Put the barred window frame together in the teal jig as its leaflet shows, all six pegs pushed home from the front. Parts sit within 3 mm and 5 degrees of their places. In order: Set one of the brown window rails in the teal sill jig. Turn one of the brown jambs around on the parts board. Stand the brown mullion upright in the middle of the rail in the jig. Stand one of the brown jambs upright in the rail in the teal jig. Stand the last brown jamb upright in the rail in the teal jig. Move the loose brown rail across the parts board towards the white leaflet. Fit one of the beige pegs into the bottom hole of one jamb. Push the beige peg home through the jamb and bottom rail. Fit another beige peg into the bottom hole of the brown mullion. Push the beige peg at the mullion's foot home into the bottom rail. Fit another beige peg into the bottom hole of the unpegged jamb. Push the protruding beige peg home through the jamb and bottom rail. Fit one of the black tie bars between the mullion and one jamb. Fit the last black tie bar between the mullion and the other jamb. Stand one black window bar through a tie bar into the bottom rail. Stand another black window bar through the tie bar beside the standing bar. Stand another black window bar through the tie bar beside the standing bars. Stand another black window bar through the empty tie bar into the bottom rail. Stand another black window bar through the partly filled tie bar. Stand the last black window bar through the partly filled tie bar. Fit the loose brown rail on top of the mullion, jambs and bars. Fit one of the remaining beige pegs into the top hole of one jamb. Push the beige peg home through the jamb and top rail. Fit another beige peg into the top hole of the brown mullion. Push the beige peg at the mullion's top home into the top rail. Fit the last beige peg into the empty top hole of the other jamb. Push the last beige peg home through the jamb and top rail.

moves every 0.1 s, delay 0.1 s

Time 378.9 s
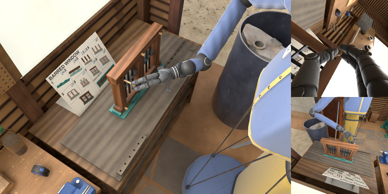C556 R491730421406514470506417444004t500485676i515508677m485513678e631685531

hold
hold
hold
hold
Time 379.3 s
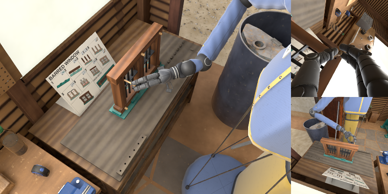C556 R491730421405513470506417444004t500485676i515508677m485513678e631685531

R500498498501500501500
R500498498502500501500
R500497498502500501500
R499497498502499501500
R499497498503499501500
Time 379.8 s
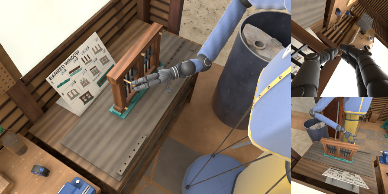C556 R491730421405513470507419442004t500485676i515508677m485513678e631685530

R499496499503499501500
R499496498503499501500
R499497498503499501500
R499497498
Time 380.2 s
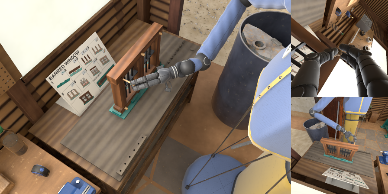C556 R490729420406513469509421439004t500485676i515508677m485513678e631684531

R499497498502499500500
R498497499503499500500
R497498500
R496498501
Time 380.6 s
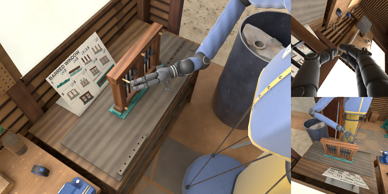C556 R489728420406513469510423436004t500485676i515508677m485513678e630683531

R496498501
R496499501
R497499501
R497499501
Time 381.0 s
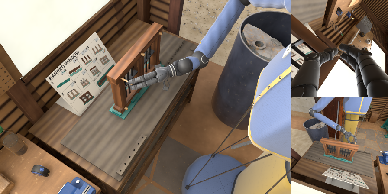C556 R487728421406513469510424436004t500485676i515508677m485513678e629683531

R496499501
R496499501
R497499502
R497499502e497496502
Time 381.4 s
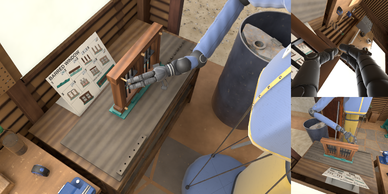C556 R485728422406513469510424436004t500485676i515508677m485513678e628683532

R496498501
R496498500
R497499501
R497499501
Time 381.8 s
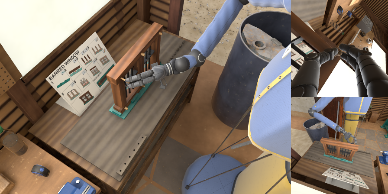C556 R483728424406513469510424436004t500485676i515508677m485513678e627682532

R496498501
R496498501
R496499501
R498499501
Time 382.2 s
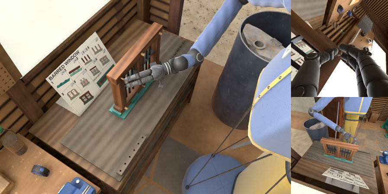C556 R482728425406513469510424436004t500485676i515508677m485513678e626681532

R499499500
hold
hold
hold
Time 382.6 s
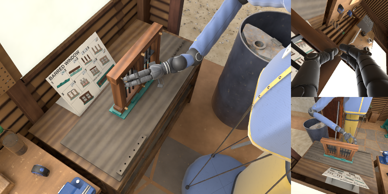C556 R481728425406513469510424436004t500485676i515508677m485513678e626681532

Rt500502500m500497499
Rt500499500m500499500
Rt500498500i500502500m500502500
Rt500497500i500503500m500503500
Rt500496500i500505500m500504500
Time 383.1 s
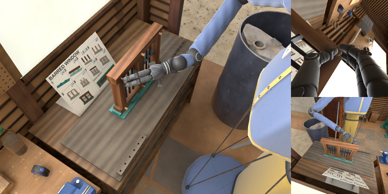C556 R481728425406513469510424436006t500483676i515508677m485514679e626681532

Rt500495500i500509501m500505500
Rt500498500i500508501
Ri500506501
hold
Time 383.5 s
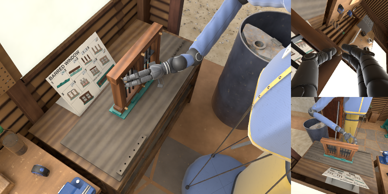C556 R481728425406513469510424436017t500478677i515517678m485519679e626681532

Ri500502500
R504499496
R510499493
R514495491
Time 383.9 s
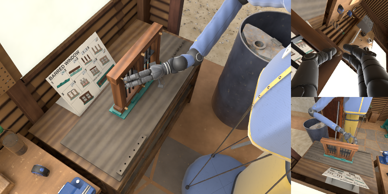C556 R482728425406514469510424436019t500479676i515520678m485520679e626681532

R513489489
R509486489e501497502
R504487492e498495502
R501490495
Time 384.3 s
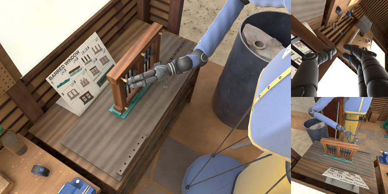C556 R486724421406514469510424436019t500479676i515520678m485520679e628682532

R500495497
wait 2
R500499499
R498499500
R496499501
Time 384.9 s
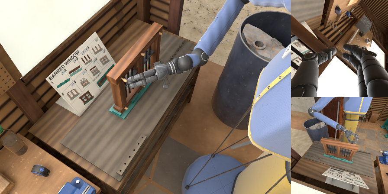C556 R486722420406514469510424436019t500479676i515520678m485520679e627681533

R496499501
R497499501
R497498502
R496498502
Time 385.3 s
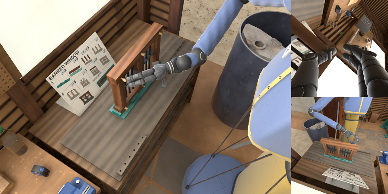C556 R484722421406513469510424436019t500479676i515520678m485520679e627680533

R496499501
R497499500
R497499501
R497498501
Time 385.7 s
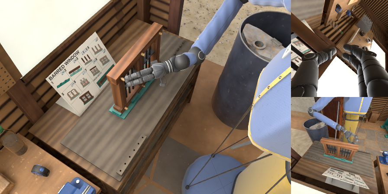C556 R483722423406513469510424436019t500479676i515520678m485520679e626680533

R498498500
R498499499
R498499500
Rt500499500
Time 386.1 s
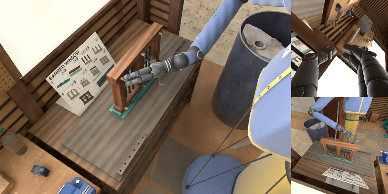C556 R481722423406513469510424436018t500479676i515520678m485520679e626680533

R499499500
R498499500
R498499500t500498501
R498499500t500497501
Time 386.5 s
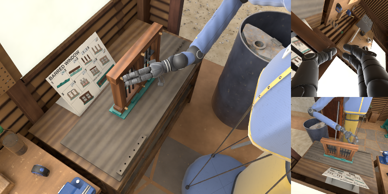C556 R481722424406513469510424436018t500480676i515520678m485520679e625679533

hold
R501499498t500496501
hold
hold
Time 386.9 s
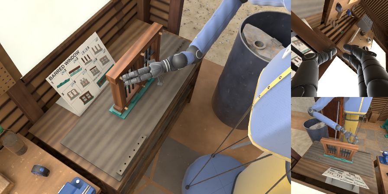C556 R480722424406513469510424436018t500480676i515520678m485520679e625679533

Rt500497501
hold
hold
R501499499
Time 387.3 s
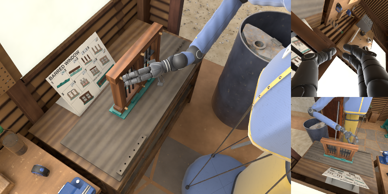C556 R480722424406513469510424436019t500478676i515520678m485520679e625680533

R503499498t500497501
R507499495
R511499491t500498501
R514499490t500499501
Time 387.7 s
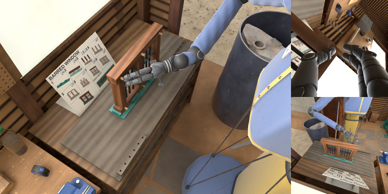C556 R482722423406514469510424436021t500476677i515520678m485520679e626680533

R514498490t500502499
R509498493
Rt500502499
hold
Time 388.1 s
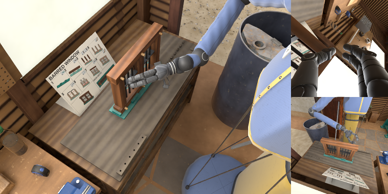C556 R487722420406514469510424436020t500478676i515520678m485520679e628682532

hold
R508495494t500492500i500509500m500509499
R516490489t500483500i500517500m500517499
R522487486t500477500i500524500m500524500e509500501
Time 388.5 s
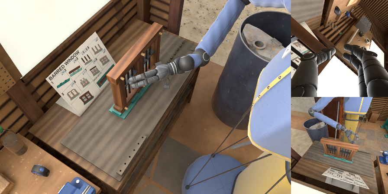C556 R489721419406514469510424436028t500474677i515524678m485524678e629682532

R525486483e509502500
R525486482e510504499
R525486482e510504498
R525486483e510504498
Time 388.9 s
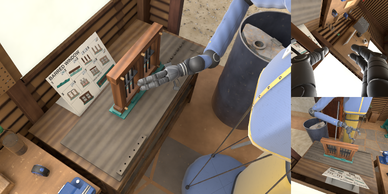C556 R499715412406514469510424436068t500454676i515545678m485545678e633684532

R524487484500500501500t500499500e510505497
R520488486e509505497
R515491489e507503498
R508495494
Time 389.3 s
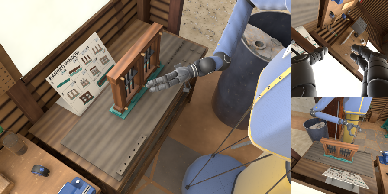C556 R509710406406513469510424436070t500453676i515545678m485545678e636686530

hold
hold
hold
hold
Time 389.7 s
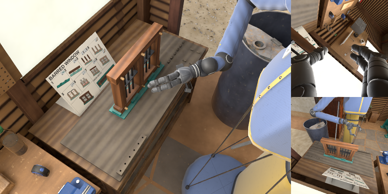C556 R510710405406513469511424436070t500453676i515545678m485545678e637687530

hold
hold
hold
hold
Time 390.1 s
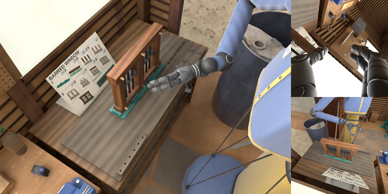C556 R510710405406513469511424436070t500453676i515545678m485545678e637687530

hold
hold
hold
hold
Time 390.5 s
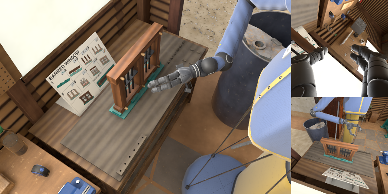C556 R510710405406513469511424436070t500453676i515545678m485545678e637687530

done
